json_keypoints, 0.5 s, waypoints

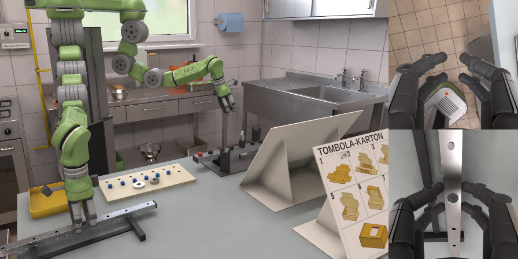R 495 -565 37, 0 0 -100, -87 48 0, 23, tips 18 -20 147, 18 19 147, -18 19 147, -18 -21 147. L 500 407 139, 24 24 -94, 71 -70 1, 17, tips 18 16 146, 18 -17 147, -18 -16 147, -18 17 147. Base. Camera 1153 -1068 554, -48 82 -31, 86 50 -1
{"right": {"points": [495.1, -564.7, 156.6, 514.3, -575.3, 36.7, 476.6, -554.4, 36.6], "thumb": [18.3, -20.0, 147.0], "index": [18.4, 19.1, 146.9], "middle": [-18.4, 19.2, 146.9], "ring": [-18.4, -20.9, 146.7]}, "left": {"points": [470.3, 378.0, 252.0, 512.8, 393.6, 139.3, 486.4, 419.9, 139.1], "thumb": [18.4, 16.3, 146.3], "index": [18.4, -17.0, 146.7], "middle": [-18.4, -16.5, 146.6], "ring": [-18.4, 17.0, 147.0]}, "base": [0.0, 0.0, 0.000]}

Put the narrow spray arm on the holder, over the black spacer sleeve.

{"right": {"points": [496.2, -565.1, 172.1, 506.8, -570.8, 52.0, 484.8, -559.0, 52.1], "thumb": [18.3, 8.4, 132.6], "index": [18.4, -19.5, 124.5], "middle": [-18.4, -19.4, 124.5], "ring": [-18.4, 20.7, 123.8]}, "left": {"points": [470.0, 378.2, 252.0, 512.2, 394.0, 139.4, 486.5, 419.6, 139.2], "thumb": [18.4, 16.1, 146.3], "index": [18.4, -17.1, 146.7], "middle": [-18.4, -17.0, 146.8], "ring": [-18.4, 16.7, 146.9]}, "base": [0.0, -0.1, 0.000]}
